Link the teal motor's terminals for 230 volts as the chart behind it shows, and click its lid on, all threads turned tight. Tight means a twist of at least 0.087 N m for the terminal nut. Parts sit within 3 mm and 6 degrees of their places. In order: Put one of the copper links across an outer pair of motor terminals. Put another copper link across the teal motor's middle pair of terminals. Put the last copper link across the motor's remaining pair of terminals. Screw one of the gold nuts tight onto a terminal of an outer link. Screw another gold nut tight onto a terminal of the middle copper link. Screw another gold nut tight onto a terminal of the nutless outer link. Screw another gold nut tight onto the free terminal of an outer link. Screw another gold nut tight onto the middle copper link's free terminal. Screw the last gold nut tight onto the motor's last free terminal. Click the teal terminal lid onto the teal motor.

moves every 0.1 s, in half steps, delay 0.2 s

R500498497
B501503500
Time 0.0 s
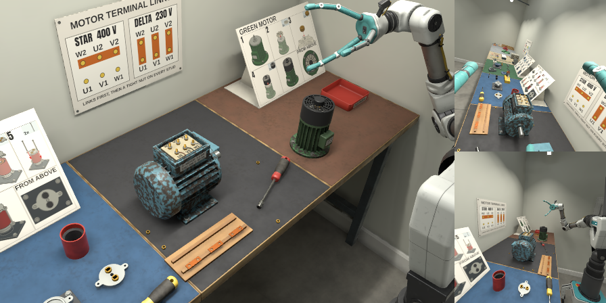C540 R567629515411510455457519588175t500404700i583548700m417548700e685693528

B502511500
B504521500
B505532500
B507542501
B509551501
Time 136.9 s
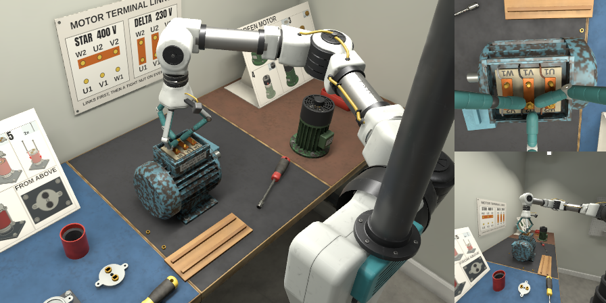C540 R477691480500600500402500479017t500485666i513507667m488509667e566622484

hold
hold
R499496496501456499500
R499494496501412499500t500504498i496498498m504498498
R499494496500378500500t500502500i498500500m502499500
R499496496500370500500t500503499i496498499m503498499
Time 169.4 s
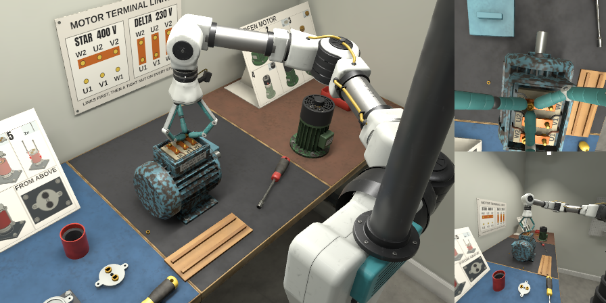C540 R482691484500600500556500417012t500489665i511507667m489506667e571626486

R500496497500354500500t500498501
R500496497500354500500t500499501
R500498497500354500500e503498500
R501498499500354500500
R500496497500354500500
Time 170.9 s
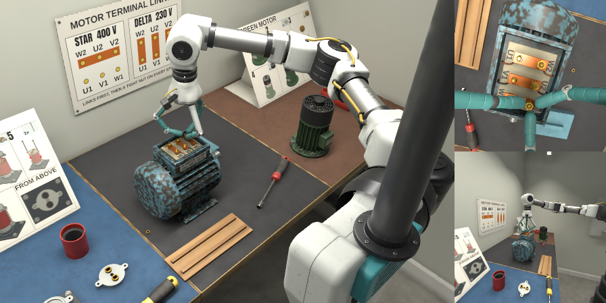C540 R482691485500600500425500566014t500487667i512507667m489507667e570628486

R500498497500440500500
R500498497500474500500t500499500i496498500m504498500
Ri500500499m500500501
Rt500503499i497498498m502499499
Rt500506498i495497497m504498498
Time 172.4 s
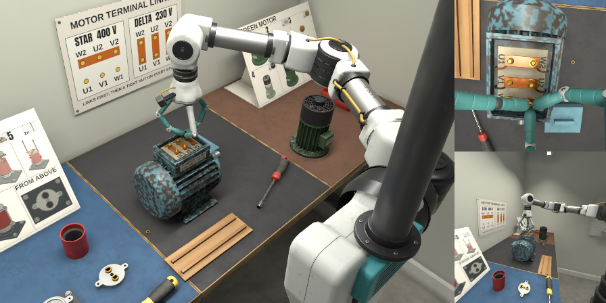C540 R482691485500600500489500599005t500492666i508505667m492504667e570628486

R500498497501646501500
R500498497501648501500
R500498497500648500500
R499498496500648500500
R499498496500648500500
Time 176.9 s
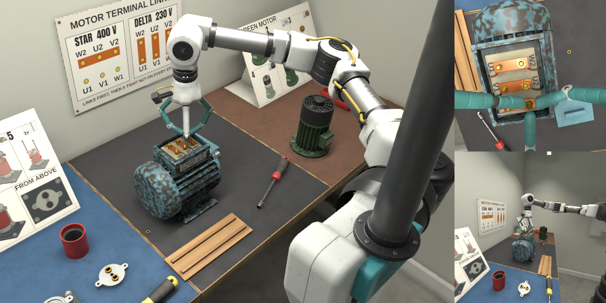C540 R482691485500600500470500595014t500487667i511507667m488507668e571627486

R500500497500362500500t500503500i498498500m503499500
R500500497501398499500t500505500i496497500m505497500
R500500497501440499500t500505500
R499498496500474500500t500499500i496498501m504497500
Rt500501499i499499499m502499499
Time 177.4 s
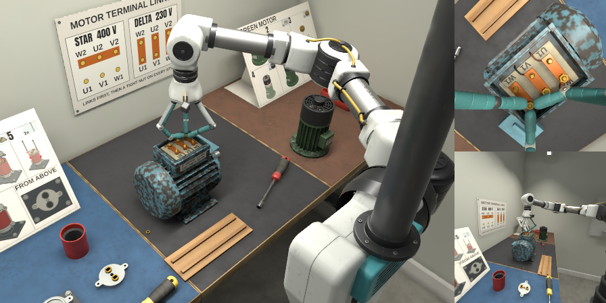C540 R482691485500600500407500538007t500490668i509505667m492505668e570628486

R500500497t500505497i496497497m505498496
hold
R500498497501500499500
Ri495497497m505497497
Rt500504498m506496496
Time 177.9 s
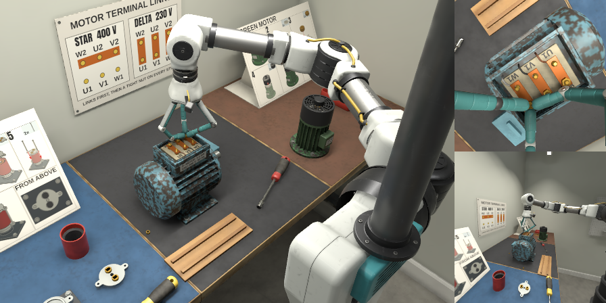C540 R482691485500600500406500534005t500492666i508505667m493505667e570628486

R500500497500508500500i494496496
R500500497500548500500t500505497i493496495m507495495
R500500497500596500500e503494500
R500498497500630500500t500506497i492495495m508495495
R501498499501644501500
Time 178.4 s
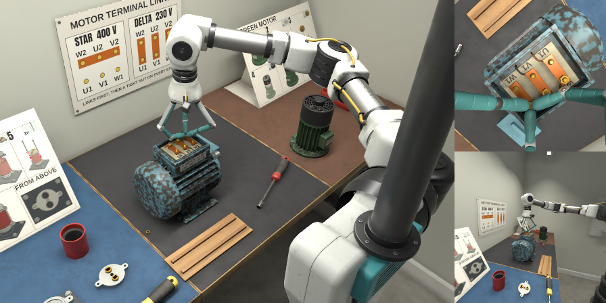C540 R482691485500600500417500556005t500492666i508505667m492504667e570628486

R501498499501646501500
R500498497501648501500
R500498497500648500500
R500498497500648500500t500505498i494494496m510497495
R500498497500648500500
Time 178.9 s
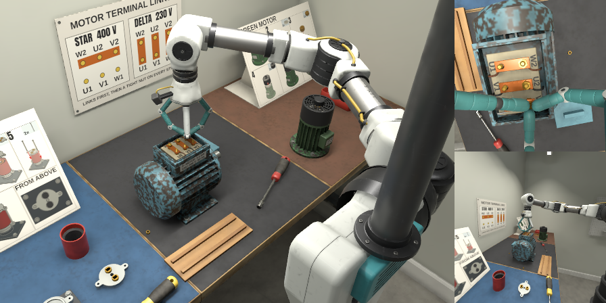C540 R482691485500600500511500599004t500492666i507506666m492503667e571627486

R500498497501646501500
R500500497501646501500e504496501
R500500497500648500500
R499500496500648500500
R499500496500648500500
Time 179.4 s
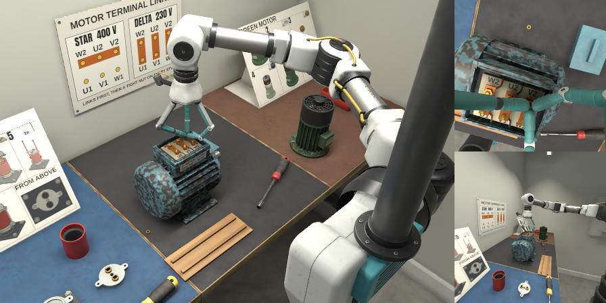C540 R482691484500600500594500534004t500492666i507505667m492504667e571627486

R499500496500646500500
R500500497500646500500
R499500499500648500500
R499500499500648500500i495493496m510497495
R499500499500648500500
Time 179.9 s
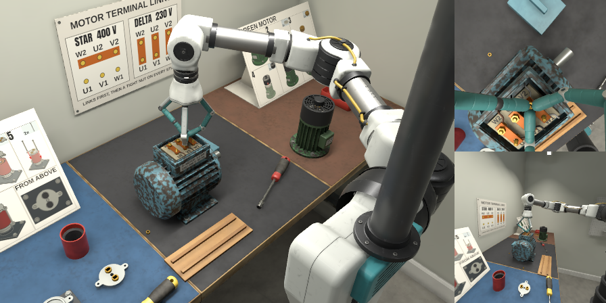C540 R482691484500600500573500431004t500492666i507506667m492504667e571627486

R499500499500648500500e500496500
R499500499499648499500
R499500499499648499500
R499500499500646500500
R499500499500638500500
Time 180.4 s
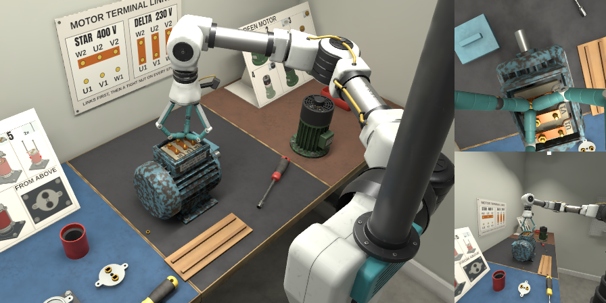C540 R482691484500600500470500404004t500493666i508505667m493504667e571626486

R501500499500598500500
hold
hold
R500500497500504500500
hold
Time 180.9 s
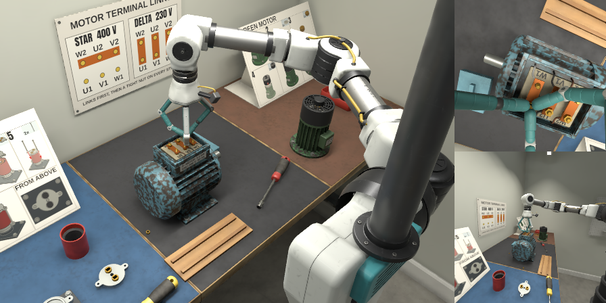C540 R482691484500600500419500442004t500492666i508505667m493504667e571626486

hold
R500498497500450500500t500504498i495496497m507498496
R500496497501402499500t500501499i498498499m503499499
R501496496501366499500t500499500i501500500m499500500e503498500
R501496496500356500500t500498500i501500500m499501500
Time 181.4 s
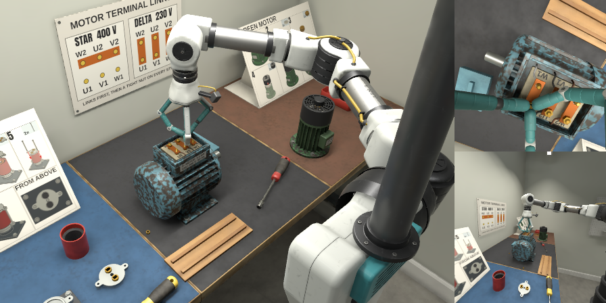C540 R482691484500600500434500425004t500493666i508505667m493504667e571626486

R503496497500354500500t500497500i502501500m498501500
R501496499500354500500t500497500i502502500m497502500
R500498497500354500500
R500498497500354500500t500498501i501501500m498501500
R500498497500354500500i501500500m498501500
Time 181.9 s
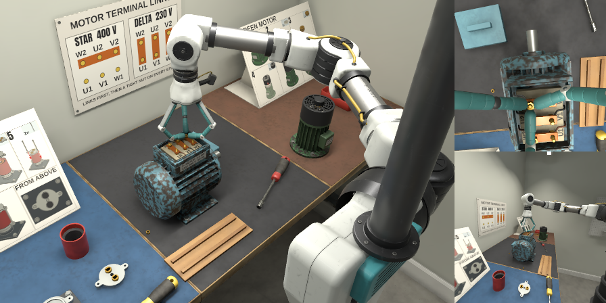C540 R482691484500600500536500407011t500489666i510507667m490506667e571626486

R500496497500354500500t500498501
R500496497500354500500t500499501e503498500
R500498497500354500500
R501498499501354501500
R501498499500356500500
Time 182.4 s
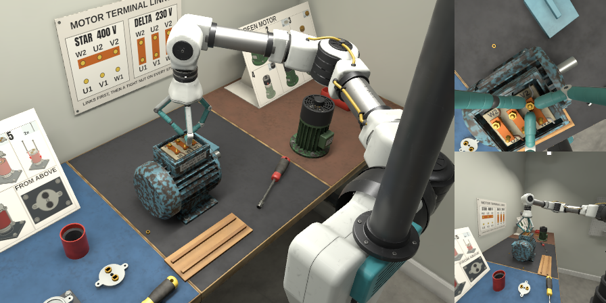C540 R482691484500600500600500490014t500487667i511507667m488507667e571627486

R500498497500356500500
R500498497500354500500
R499498496500354500500
R499496499500354500500
R499496499500354500500
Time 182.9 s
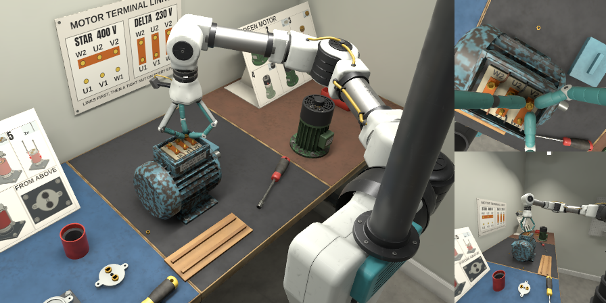C540 R482691485500600500554500584014t500487667i511507667m488507667e571627486

R499496499500354500500
R500498497500354500500e500498500
R499498496500354500500
R499500496500354500500
R499502496500362500500t500503500i498499500m502499500
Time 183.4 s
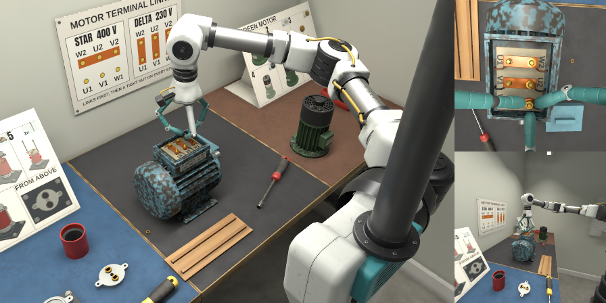C540 R482691485500600500450500586014t500487667i511507667m488507667e570627486

R500502497500398500500t500505500i496498500m504498500
R500500497500440500500t500505500
R500498497500474500500t500499500i496498501m504498501
Ri501500500m504498500
Rt500502499i499499499m501499499
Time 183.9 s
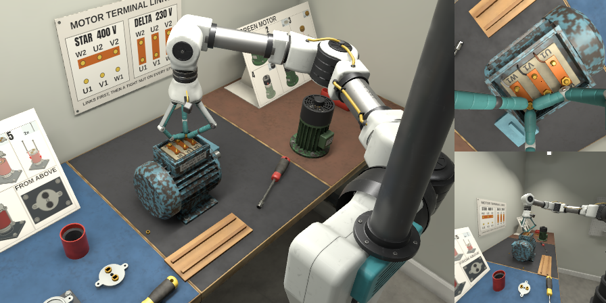C540 R482691484500600500406500535007t500490668i508506668m492505668e570628486

Rt500506497i496497497m503498497
Rt500506497m503498497
R500500497500508500500t500504499m504498498
R500500497500548500500t500504499i495496497m504497497
R500500497500592500500t500504498i494496497m505497497
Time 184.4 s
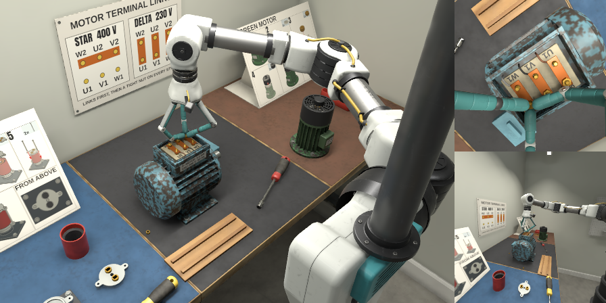C540 R482691485500600500406500535005t500492666i508505667m493504667e570628486

R500500497501626499500t500505497i493495496m506496496
R500500497501640499500
R500500497503644500500t500506497i492495495m508496495e500496500
R500500497501644501500
R500500497501642501500
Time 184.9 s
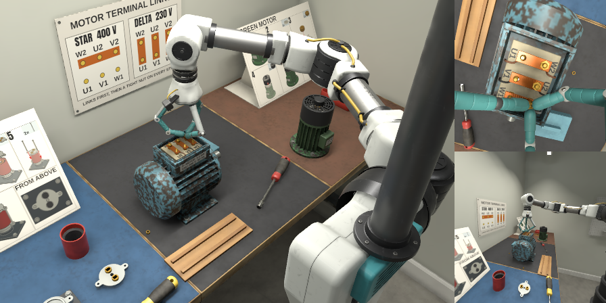C540 R482691485500600500464500593005t500492666i508506667m492504667e570628486

R500500497500642500500
R500500497500642500500
R500500497500642500500
R500500497501642501500
R500500497500642500500e500496500
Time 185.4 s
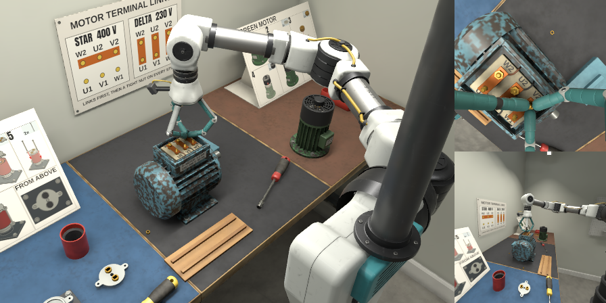C540 R482691484500600500565500576005t500492666i508506667m492504667e571628486

R500500497500644500500
R500500497500644500500
R499500499500642500500
R499500499500642500500
R499500499500642500500
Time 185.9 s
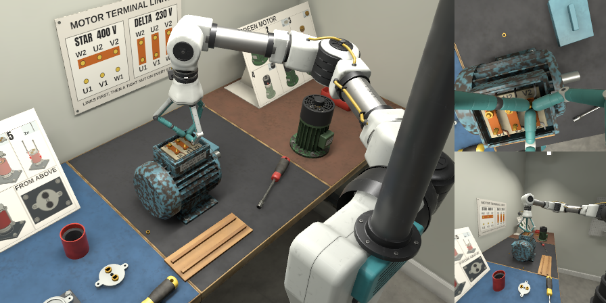C540 R482691484500600500598500480005t500492666i507506667m492504666e571627486

R499500499501642499500i494493495m508496496
R499500499501642499500
R499500499500634500500e497494500
R499500499500596500500
hold
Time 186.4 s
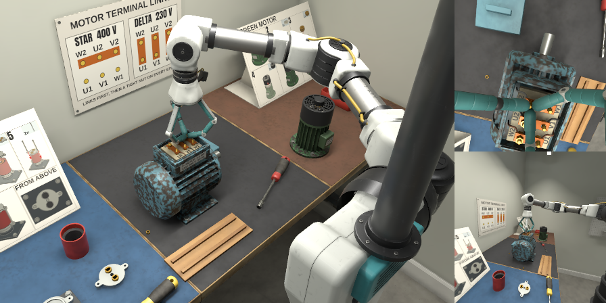C540 R482691484500600500531500405004t500492666i507506667m492505666e571627486

hold
hold
hold
R500496497501454499500t500504498i495495497m506497498
R501494499500406500500t500501499i498498499m502499499
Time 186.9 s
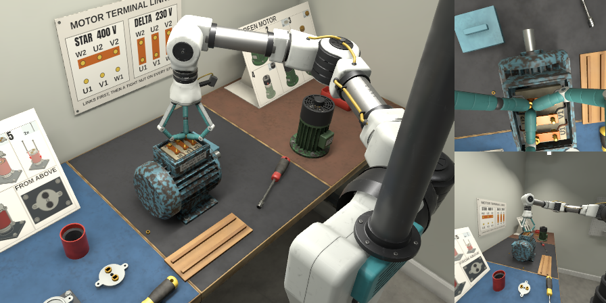C540 R482691484500600500509500400004t500492666i508506667m493505666e571626486

R501494499500372500500t500499500i501500500m500501500
R501496499500362500500t500498500i501501500m499502500
R501496499500360500500t500497501i502502500m498502500
R500498497500360500500t500497500i503502500m498501499
R500496497500360500500t500497500m498501500
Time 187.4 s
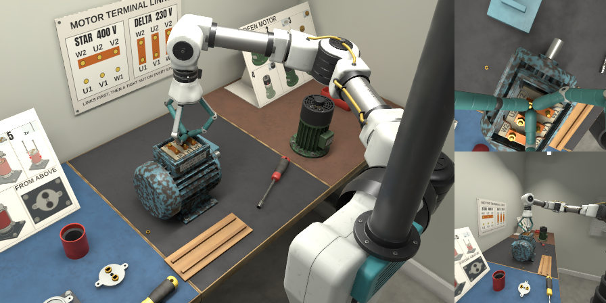C540 R482691484500600500581500441007t500491666i508506667m491506667e571627486

R500496497500360500500t500497500i502500500
R500496497500360500500t500498501m499500501
R500498497500360500500
R499498499500360500500m499500500
R499498499500360500500m499500500e503496500
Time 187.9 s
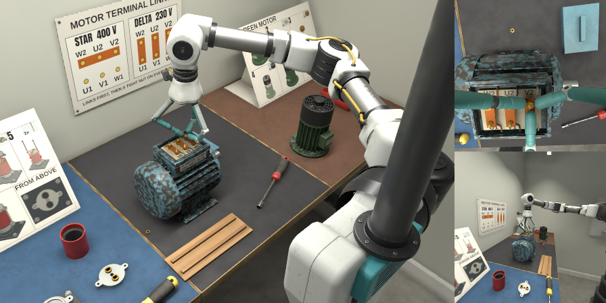C540 R482691485500600500591500541013t500487667i511507667m489507667e571628486

R499498499500360500500
R500498497500360500500
R500498497500360500500
R499498496500360500500
R499498496500360500500
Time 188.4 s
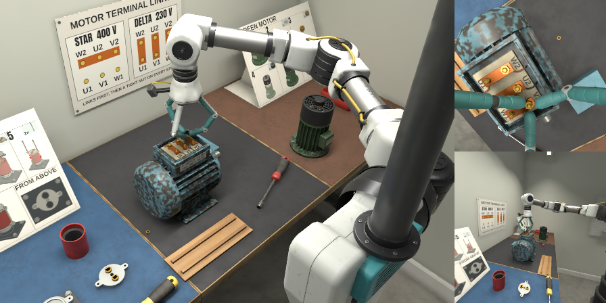C540 R482691485500600500509500600014t500487667i511507667m488507667e571627486

R499498496500360500500
R500500497500360500500
R500502497500366500500t500502500i498498500m502499500
R500502497500400500500t500504500i496497500m504498500
R499500496500440500500t500504500m504498500
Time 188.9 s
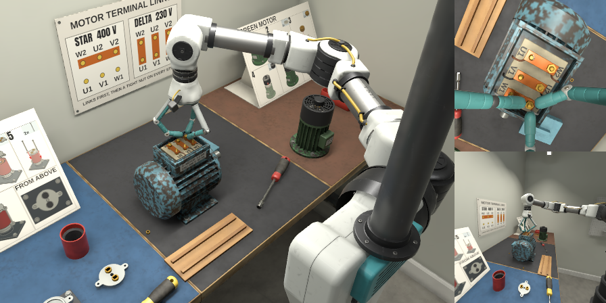C540 R482691485500600500418500557013t500487667i511507667m489506667e571628486

Rt500501500i496498500m504498500
Rt500499500i501500500m504498500
Rt500501500i500499500m501500500
Rt500505498i496497497m504498497
hold
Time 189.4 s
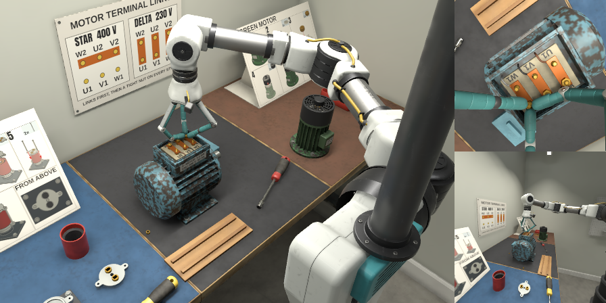C540 R482691485500600500406500534006t500490667i508505667m493504668e570628486

R500500497501502499500m504497497
R500500497500518500500i495496497m505497496
R500500497500534500500t500504498i494496497m506496496
R500500497500534500500i493495496m507496496
hold
Rt500506497i492494495m508495495
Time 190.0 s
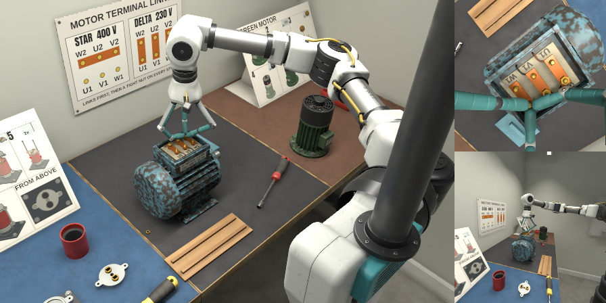C540 R482691485500600500410500545005t500491666i508505667m493504667e570628486

hold
Rt500507496i491493494m510495494
hold
Rt500508495i489493493m512494493
hold
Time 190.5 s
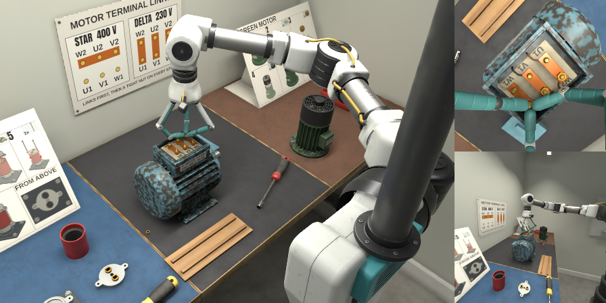C540 R482691485500600500413500549005t500492666i507505667m493504667e570628486

Rt500509495i488492492m513493492
hold
Rt500510494i488490491m515493490
hold
Rt500511493i487489490m517493489
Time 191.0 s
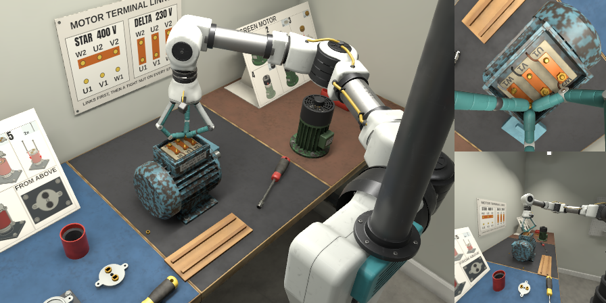C540 R482691485500600500413500549004t500492666i506506667m492503667e570628486

R500498497500504500500
R501498499500524500500t500512493i486488489m518493489
R501498499500546500500t500513492i485487488m519492488
R501498499500562500500
R500498497500568500500t500514491i484486487m520492487
R500498497501568501500i483486487m521492486e504496501
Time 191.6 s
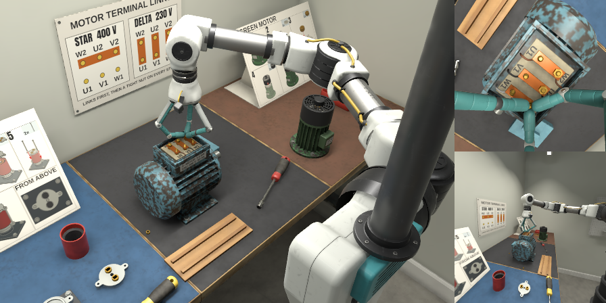C540 R482691485500600500426500567004t500492665i506506666m492503667e570628486

R500498497501566501500
R500498497500552500500
R500498497500538500500
R500498497500526500500
R500498497500522500500
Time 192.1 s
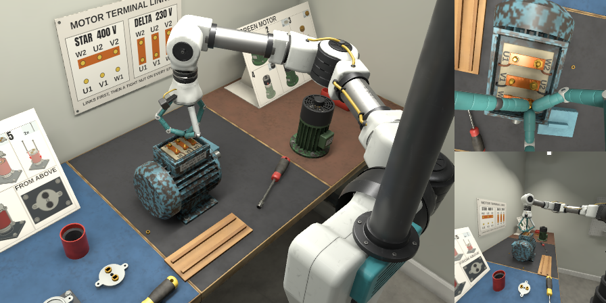C540 R482691485500600500462500592004t500492665i507506666m492503667e571628486

R500498497500520500500i483485486m521492486
R500498497500520500500
R500498497500520500500
R500498497500522500500
R499498496500522500500
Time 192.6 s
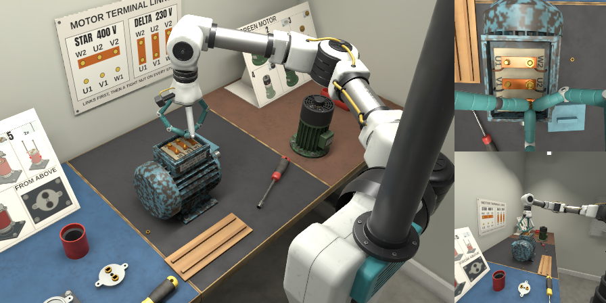C540 R482691485500600500476500597004t500492665i507506667m493504667e571628486

R499498496501522499500
R499498496501520499500
R497498497501520499500
R497498497500520500500
R497498497500522500500
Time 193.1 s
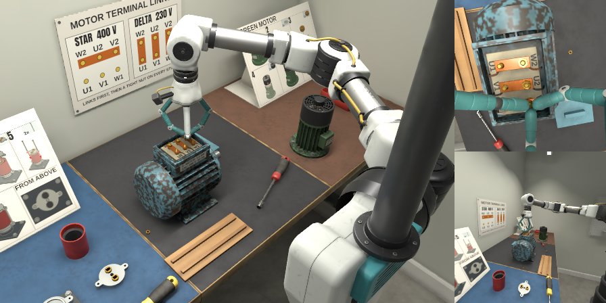C540 R482691485500600500492500600005t500492665i509505667m494505667e571628486

R497498497500522500500
R497498497500522500500
R497498497500520500500
R497498497500520500500
R497498497500520500500i479487485m519489486
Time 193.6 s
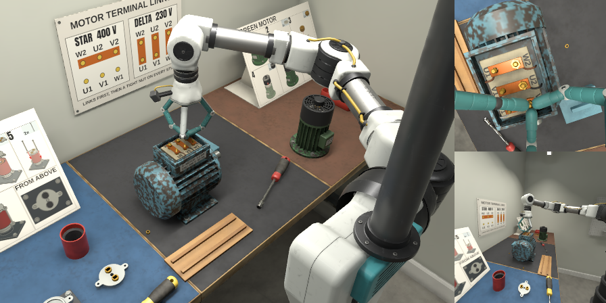C540 R483691485500600500510500600005t500491666i509504667m494506667e571628486

R497498497501520499500
R497498497501514499500
hold
hold
Ri478489485m518488486
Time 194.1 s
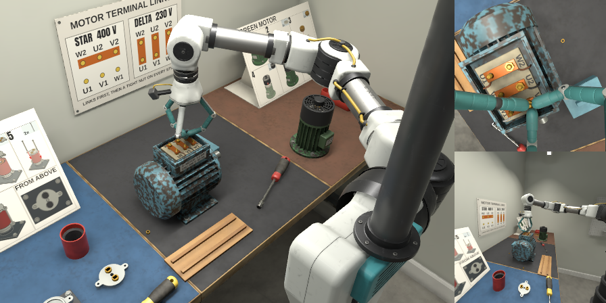C540 R483691485500600500520500598005t500491666i510504667m494506667e571628486

hold
Rt500511493i483492489m514490490
Rt500504498i494497497m505496497
Rt500499500i500500501m500500501
Rt500499500i501501500m499501500
Rt500498500i502501500m499501500
Rt500497500i503502500m498502499
Rt500494501i504502500m495503500
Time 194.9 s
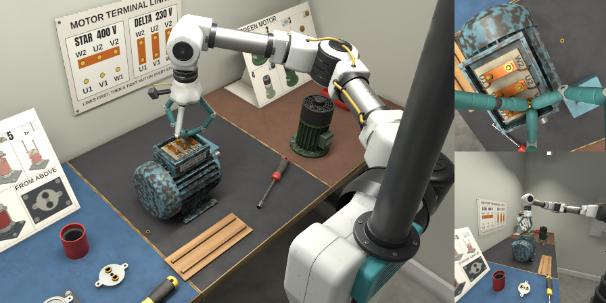C540 R482691485500600500520500598007t500491665i510504667m493507667e570628486

Ri503503500m494502500
Rt500497501m496500500
Rm498499500
Rt500500501
hold
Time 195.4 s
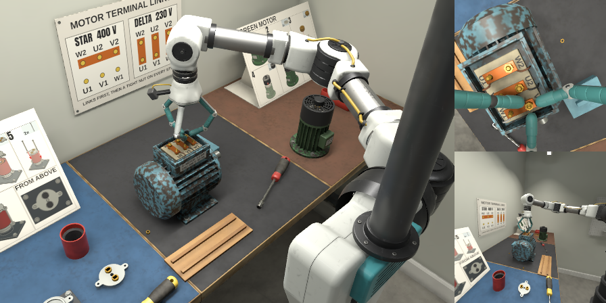C540 R482691485500600500520500598019t500484667i514508667m487508667e570628486

hold
R500496497500526500500t500501500i499500500m501499500
R500494497500554500500t500505497i494497497m506496497
R500496497501574501500t500501500i499499500m501499500
R501498496501572501500t500505498i495497498m505497498
R501500496500546500500t500500502i500500502m500500502
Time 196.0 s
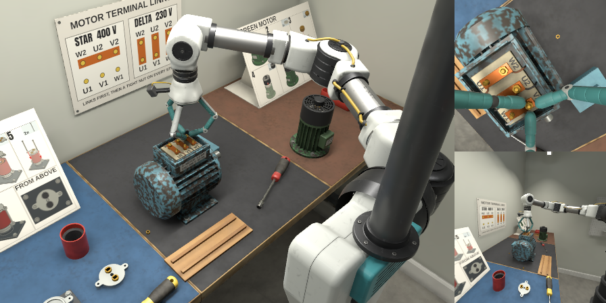C540 R482691485500600500544500590011t500488666i510506666m490506666e570628486

R500500497500516500500t500503501i497499501m503498501
Rt500503502i497499502m503498502
Rt500500501i496498501
Ri496497500m499500500
Rt500505497i495497496m505497496
